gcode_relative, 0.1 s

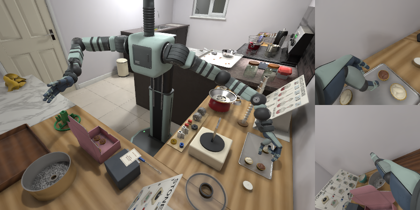R 564 -84 317, 22 97 -11, 97 -23 -11, 24, tips 47 87 62, 22 119 83, 4 128 86, -15 121 82. L 166 774 59, 54 -9 -84, -15 -99 1, 26, tips 12 -13 104, 12 -67 106, 6 -36 62, -8 -34 55. Base. Camera 810 564 651, -68 -44 -58, -55 83 2

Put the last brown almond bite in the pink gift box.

T1 G91 G1 X0.0 Y0.0 Z0.0 A0.0 B0.0 C0.0 S24.0
T2 G91 G1 X-0.1 Y0.0 Z-0.4 A0.3 B-0.2 C0.4 S26.5
